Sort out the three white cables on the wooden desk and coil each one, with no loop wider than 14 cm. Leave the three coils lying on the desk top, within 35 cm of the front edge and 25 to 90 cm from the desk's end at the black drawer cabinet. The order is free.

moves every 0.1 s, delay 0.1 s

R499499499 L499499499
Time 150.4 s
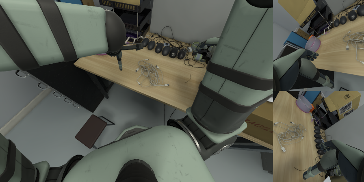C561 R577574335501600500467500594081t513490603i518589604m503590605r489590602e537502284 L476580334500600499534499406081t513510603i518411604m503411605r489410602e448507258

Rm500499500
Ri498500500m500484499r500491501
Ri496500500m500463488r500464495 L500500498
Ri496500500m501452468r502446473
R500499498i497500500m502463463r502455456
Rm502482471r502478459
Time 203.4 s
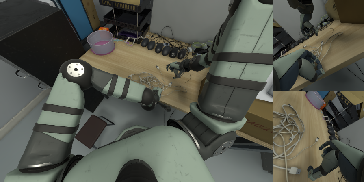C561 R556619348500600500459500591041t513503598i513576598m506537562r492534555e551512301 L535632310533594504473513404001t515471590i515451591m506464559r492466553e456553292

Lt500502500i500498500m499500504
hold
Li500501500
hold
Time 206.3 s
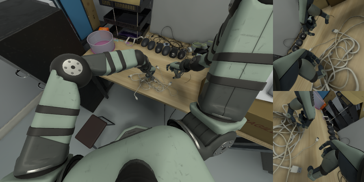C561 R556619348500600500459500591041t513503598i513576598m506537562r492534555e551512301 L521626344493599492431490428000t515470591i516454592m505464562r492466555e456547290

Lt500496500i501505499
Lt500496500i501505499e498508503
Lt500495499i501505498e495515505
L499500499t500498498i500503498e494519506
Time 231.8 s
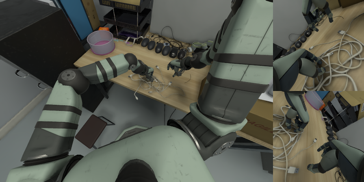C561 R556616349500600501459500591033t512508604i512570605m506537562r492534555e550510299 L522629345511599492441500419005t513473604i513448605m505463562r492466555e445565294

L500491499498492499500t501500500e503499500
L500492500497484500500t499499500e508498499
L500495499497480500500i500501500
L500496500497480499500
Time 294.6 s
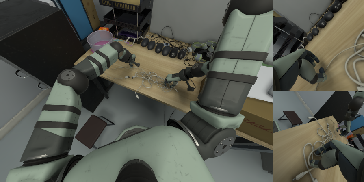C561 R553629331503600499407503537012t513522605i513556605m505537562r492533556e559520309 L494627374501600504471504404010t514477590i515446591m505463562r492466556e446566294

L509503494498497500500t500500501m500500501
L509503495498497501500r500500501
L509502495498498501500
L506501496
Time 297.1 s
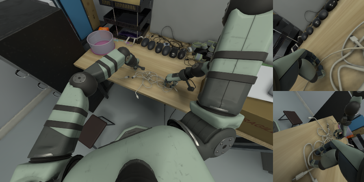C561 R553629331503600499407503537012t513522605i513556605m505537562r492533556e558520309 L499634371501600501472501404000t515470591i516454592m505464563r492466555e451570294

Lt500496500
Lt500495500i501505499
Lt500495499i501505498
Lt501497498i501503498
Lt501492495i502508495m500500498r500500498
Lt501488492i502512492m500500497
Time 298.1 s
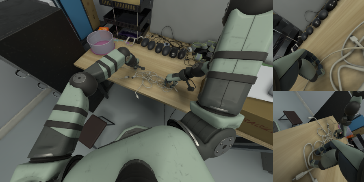C561 R553629331503600499407503537012t513522605i513556605m505537562r492533556e558520309 L499633372501600501472501404000t515468590i516457591m505463558r492466552e451570294

L496490499501500500500m500500497r500500498
L495489499502500499500r500500498
L493489500502500497500m500500497r500500498
L491489501502500495500r500499498
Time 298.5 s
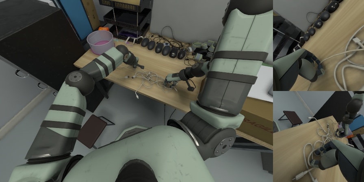C561 R553629331503600499407503537012t513522605i513556605m505537562r492533556e558520309 L497629372503600503472504404000t515468590i516457591m505463555r492466550e447568294

L492491501502500495500m500500498r500499498
L495495500m500499498
Lr500499499
Lr500499499
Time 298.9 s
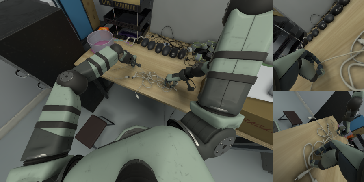C561 R553629331503600499407503537012t513522605i513556605m505537562r492533556e558520309 L496627373507600505473507404000t515468590i516457591m505463553r492465548e443568294

hold
Lr500499499
hold
hold
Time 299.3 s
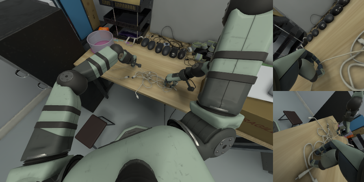C561 R553629331503600499407503537012t513522605i513556605m505537562r492533556e558520309 L496627373507600505473507404000t515468590i516457591m505462553r492464547e442568294

hold
L489499504502499498500
L479499510504498497500
L473499513504497497500
L475499513504498497500
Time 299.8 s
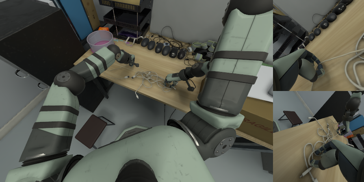C561 R553629331503600499407503537012t513522605i513556605m505537562r492533556e558520309 L490627376509599508475511404000t515468590i516457591m505462553r492464547e437569293

L476499513505498496500
L475499513505497496500
L474499513504497497500
L474499513504498497500
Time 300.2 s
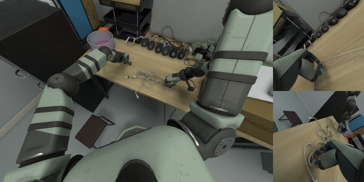C561 R553629331503600499407503537012t513522605i513556605m505537562r492533556e558520309 L480627382514598515479518404000t515468590i516457591m505462553r492464547e432571293

L475499513504498496500
L477499511504498496500
L485499506
hold
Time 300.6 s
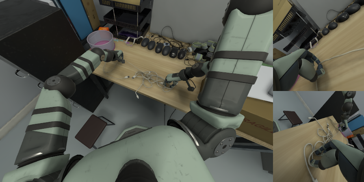C561 R553629331503600499407503537012t513522605i513556605m505537562r492533556e558520309 L471627388518596520482523404000t515468590i516457591m505462553r492464547e429572292

hold
hold
L500499499
L498499499501499500500
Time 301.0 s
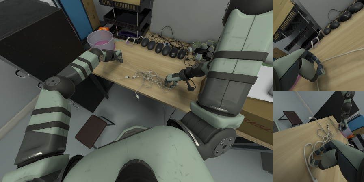C561 R553629331503600499407503537012t513522605i513556605m505537562r492533556e558520309 L470627388518596521483524404000t515468590i516457591m505462553r492464547e428572292

L492498500502497501500e497505499
L485498501503495502500
L482498502504494502500
L482498502504494502500
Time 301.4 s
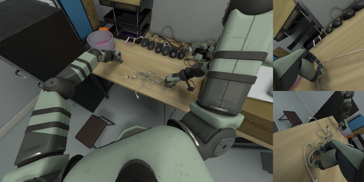C561 R553629331503600499407503537012t513522605i513556605m505537562r492533556e559520309 L466627389515596525487527404000t515468590i516457591m505462553r492464547e425574291

L481497503504494501500
L481497503504493502500
L481498502504493502500
L483498502503494502500
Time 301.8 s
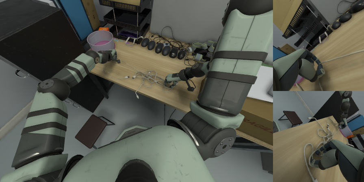C561 R553629331503600499407503537012t513523605i513557605m505537562r492533556e559520309 L458626391510594531496532405000t515468590i516457591m505462553r492464547e422574290

L490499501502497501500
hold
L499499498
Rt500499499
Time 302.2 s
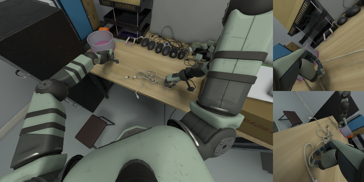C561 R553629331503600499407503537012t513523605i513557605m505537562r492533556e559520309 L455626392508594534499534406000t515468590i516457591m505462553r492464547e421574289

Ri499500500
hold
Rt500498500 L499499499
L493498498500498501500
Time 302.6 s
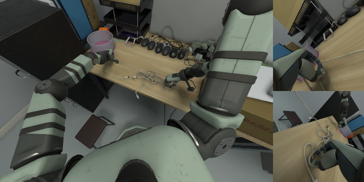C561 R553629331503600499407503537012t513522604i512557605m505537562r492533556e559520309 L454626392508594534499534406000t515468590i516457591m505462553r492464547e421574289

L487497496501497501500
Rt500498501 L483497496501496501500
L482497496501496502500
Ri500499500 L483497496501496502500
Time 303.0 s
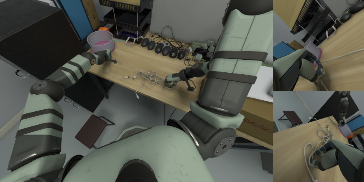C561 R553629331503600499407503537013t513522604i512557605m505537562r492533556e559520309 L448625391504593535503535406000t515468590i516457591m505462553r492464547e417573288

L483497496501496502500
L482497496501496502500
L482496496501496502500e493503496
L483496496501497502500e492503496
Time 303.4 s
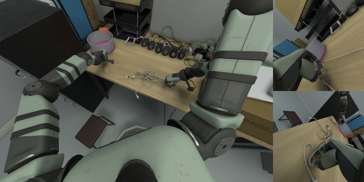C561 R553629331503600499407503537012t513523604i512557605m505537562r492533556e559520309 L441624390499593537507537407000t515468590i516457591m505462553r492464547e414573286

L484497496501497502500
L489498497
L495499498500499500500
Rt499497501
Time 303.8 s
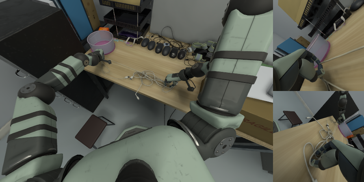C561 R553629331503600499407503537011t513523604i512557605m505537562r492533556e559521309 L437624389496593537509538408000t515468590i516457591m505462553r492464547e411573285

Rt499496501
Ri501499500
hold
Rt500496501
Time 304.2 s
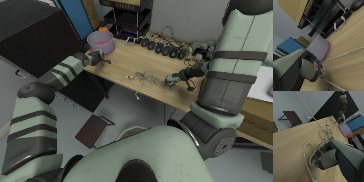C561 R553629331503600499407503537011t512523605i513557605m505537562r492533556e559521309 L437623389496593537509538408000t515468590i516457591m505462553r492464547e411573285

hold
hold
Rt500496500e512496493
Re525493485
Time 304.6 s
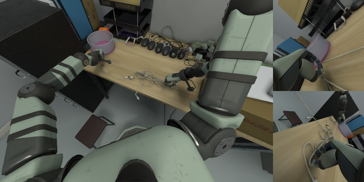C561 R553629331503600499407503537012t512523605i513557605m505537562r492533556e559520309 L437624389496593537509538408000t515468590i516457591m505462553r492464547e411573285

Re530493482 L500499499
R501499499t500495500i499499500e529496483
Rt500497501e529498483
R499491500t501500500i500498500e518494484
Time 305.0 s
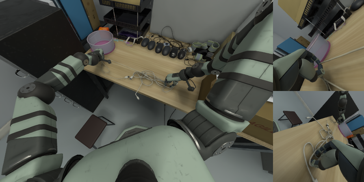C561 R553629331503600498407503537012t512522604i513556606m505537562r492533556e574517300 L437623389496593537509537408000t515468590i516457591m505462553r492464547e411573285

R498481500t501512497i502488496m500500499r500501498e498487486
R494477501501503500500t502522493i503479492m500500497r500500497e481484491
R491478504501508500500t502522492i503479491e474486495
R486482508500516500500t501514495i502488496m500500497r500500498e470488498
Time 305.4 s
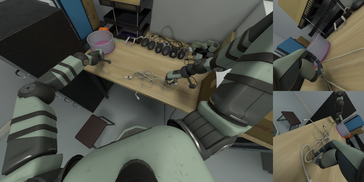C561 R551621332503600499410503543000t513535601i515543601m505537560r492534553e569511295 L436623389496593537510538408000t515468590i516457591m505462553r492464547e411573285

R482487510500523501500t499490503i498510504m500500502r500500502e472489497
R479490511501528501500m500500502e472491495
R478491513502529501500
R477493513501529501500m500500502
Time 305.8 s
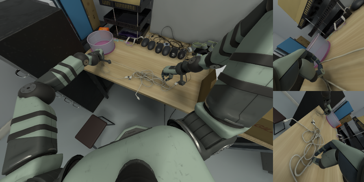C561 R543616338501600499432502573005t512527604i513551605m505537561r492533555e556507293 L437623389496593537509537408000t515468590i516457591m505462553r492464547e411573285

R482495510501523501500
hold
R498499500
hold
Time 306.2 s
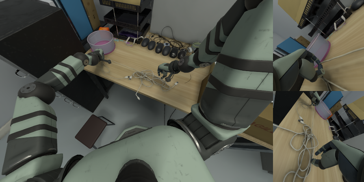C561 R538615341500600500448500586007t512525604i513552605m505537563r492534555e548506292 L437623389496593537510537408000t515468590i516457591m505462553r492464547e412573285

R500500499500500500500
hold
R500499499
R500499499
